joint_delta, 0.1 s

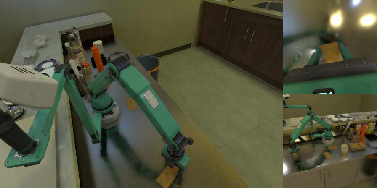R joints 52 43 91 46 88, 320 -408 832, 0 0 -100, 64 -77 0, 59. Camera 184 -698 1571, 6 74 -67, 98 -16 -8

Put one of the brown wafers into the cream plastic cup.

R498492511497497497
